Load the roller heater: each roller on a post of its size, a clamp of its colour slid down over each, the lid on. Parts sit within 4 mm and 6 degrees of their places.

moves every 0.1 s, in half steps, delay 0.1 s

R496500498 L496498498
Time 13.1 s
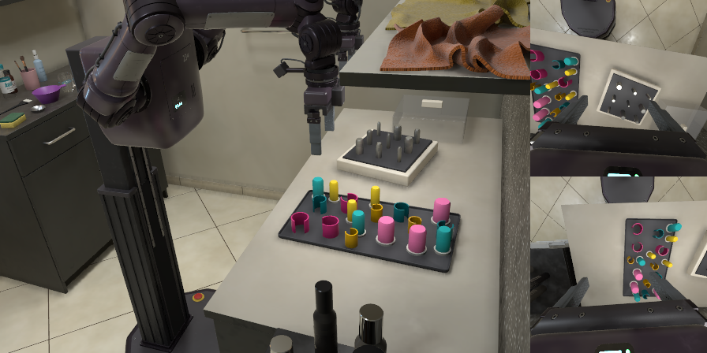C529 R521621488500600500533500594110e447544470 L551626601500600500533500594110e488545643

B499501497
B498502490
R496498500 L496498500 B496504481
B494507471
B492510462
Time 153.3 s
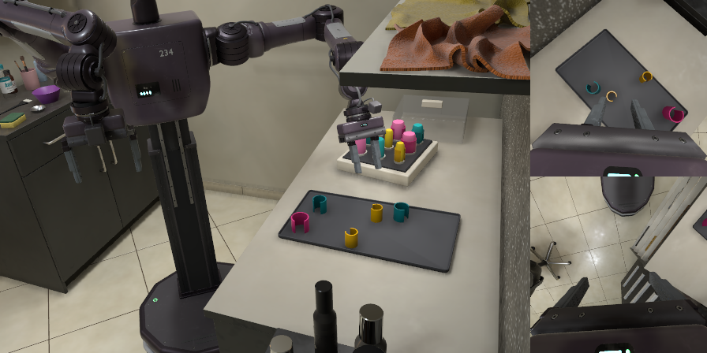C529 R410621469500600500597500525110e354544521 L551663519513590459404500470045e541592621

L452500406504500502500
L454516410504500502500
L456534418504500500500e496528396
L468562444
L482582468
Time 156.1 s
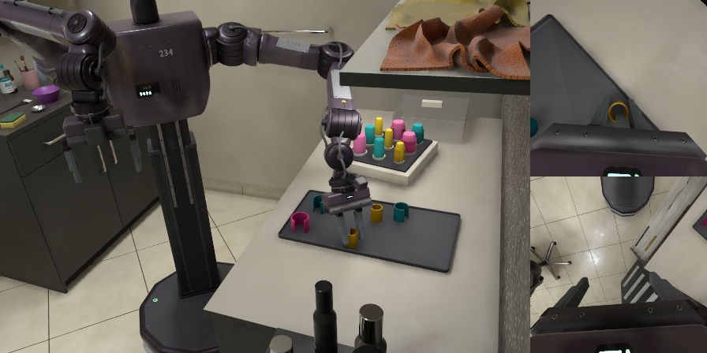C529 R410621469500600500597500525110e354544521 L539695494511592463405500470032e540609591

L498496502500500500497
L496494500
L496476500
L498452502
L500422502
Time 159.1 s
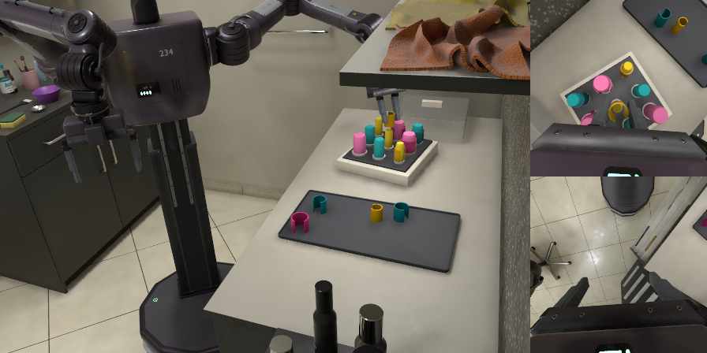C529 R410621469500600500597500525110e354544521 L585664602512592463404500470032e513575662

hold
hold
L496516500
L498536498
L498550498
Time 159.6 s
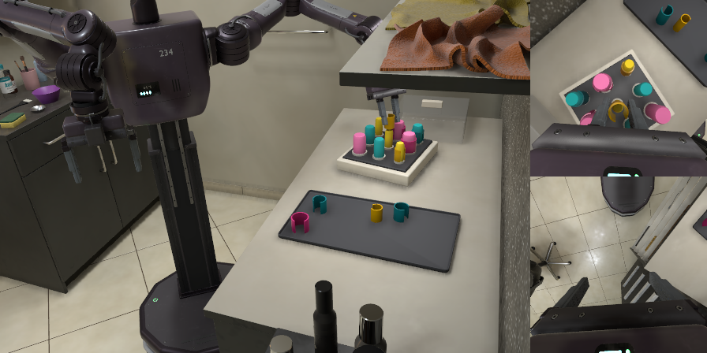C529 R409621469500600500597500525110e354544521 L585668602512592463404500470032e514577661

L498560500
L498560500e518528492
L498550502
L496528502
L496506502500500500500
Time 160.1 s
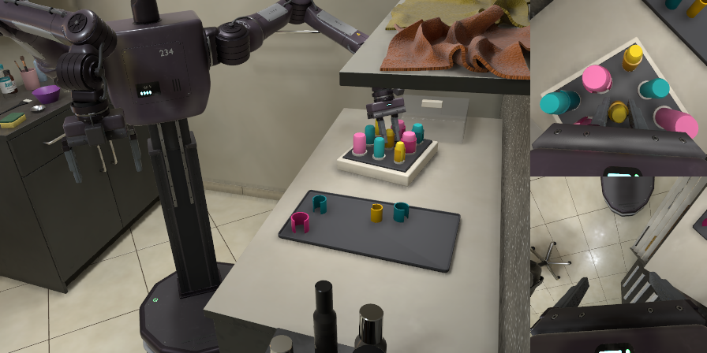C529 R410621469500600500597500525110e354544521 L585682602512592463404500470032e517582659

hold
hold
L498498502500500500511
hold
hold
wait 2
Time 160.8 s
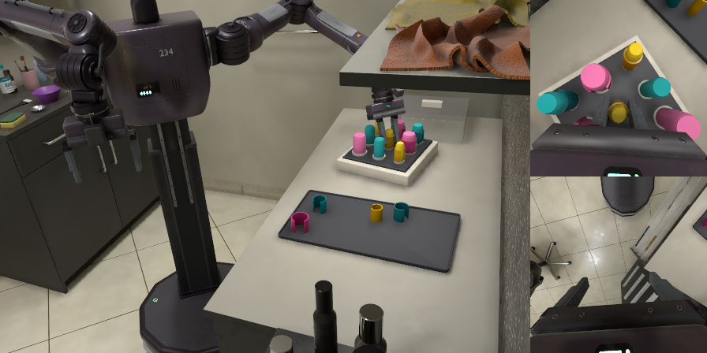C529 R410621469500600500597500525110e354544521 L585682602511592463404500471039e518582659

hold
L498494500
L498478500
L498454502
L496426500
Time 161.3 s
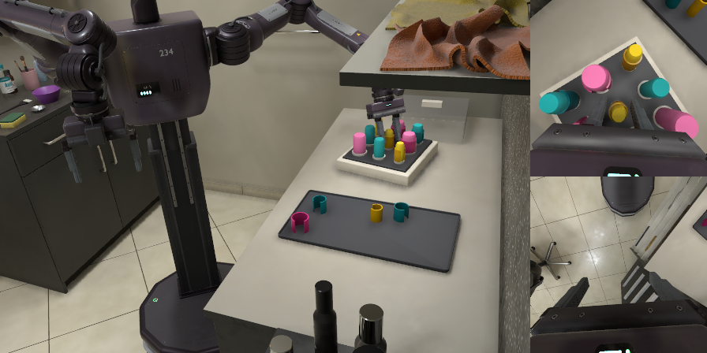C529 R410621469500600500597500525110e354544521 L585679601511592463404500471043e516580660

L494410490500500500510e486474504
L492428456500498500500e502492496
L490460420500496500500
L490484400500494500500
L490496398500494500500
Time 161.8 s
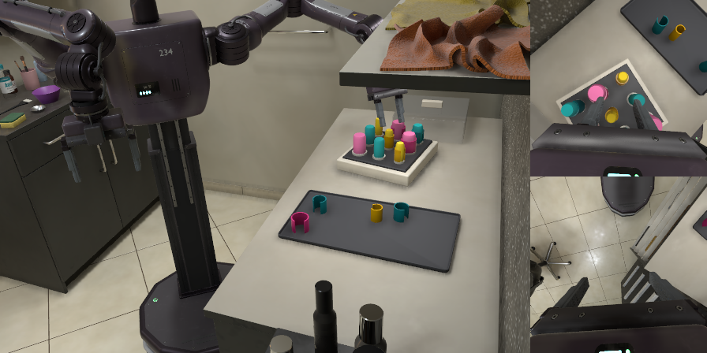C529 R409621469500600500597500525110e354544521 L584663589512592463405500468053e518577657

L488498396498494500500
L486496396498494500500e548526450
L484496398500494500500e550530442
L486496398500494500500e548526438
L486498396500492500500e546526432
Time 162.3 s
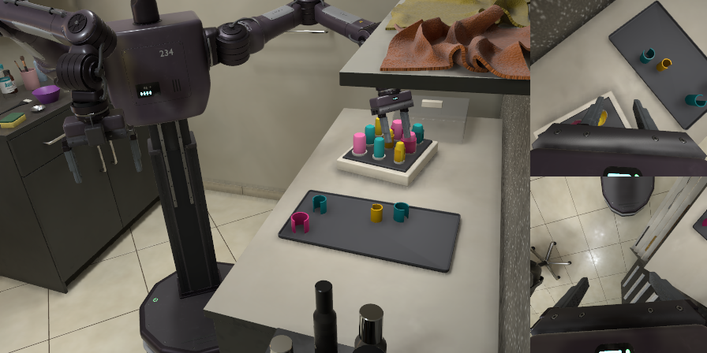C529 R409621469500600500597500525110e354544521 L581662560514592464407500463053e531583644

L488498396500492498500e544532424
L488498396500494498500
L486500398500494500500
L486516404500494500500
L488538414498494498500
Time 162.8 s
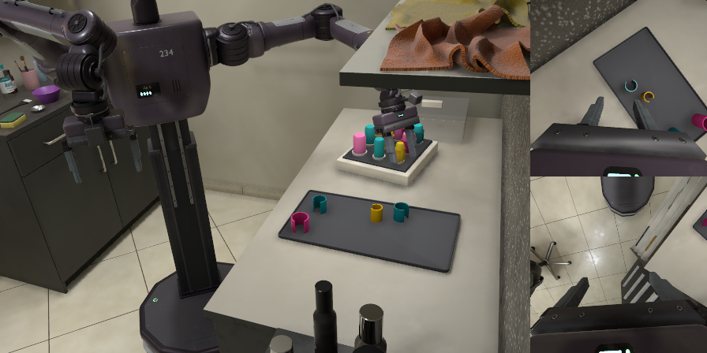C529 R410621469500600500597500525110e354544521 L578663530516592465410500457053e541593621

L492566440
L494582470500498500500
L496572492
L498552500
L498526504
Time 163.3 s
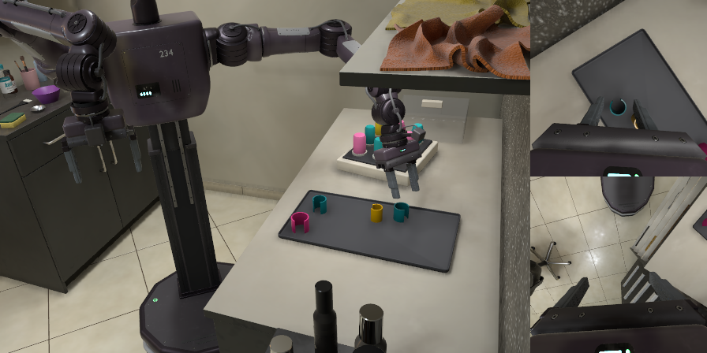C529 R410621469500600500597500525110e354544521 L577682519517592466411500454053e542599611

hold
hold
hold
L496518500
L496540500
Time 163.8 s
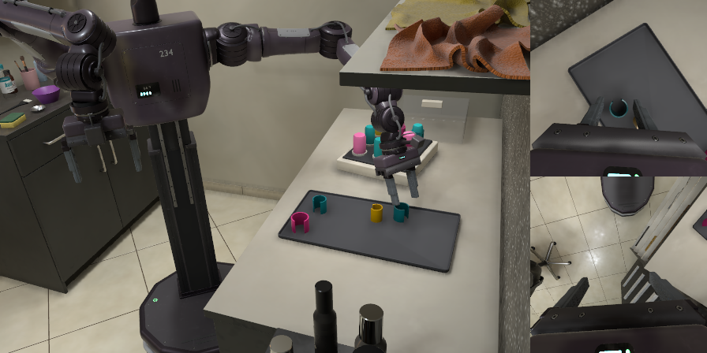C529 R409621469500600500597500525110e354544521 L577684519518592465411500454053e542599611

L496550502
L496542502
L496524502
hold
L496498502
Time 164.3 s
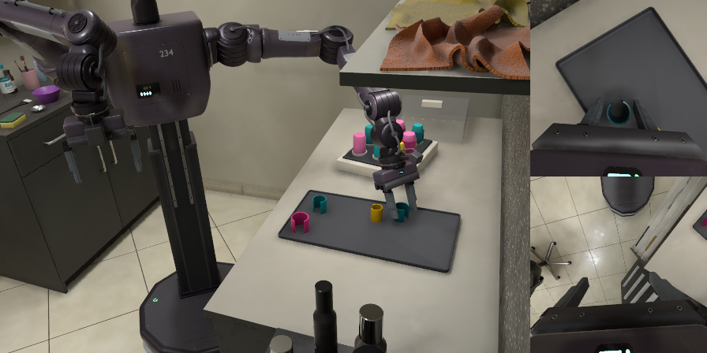C529 R410621469500600500597500525110e354544521 L576695519517592466411500454053e542602609

L496496502500500500484
hold
hold
hold
L498498502500500498496
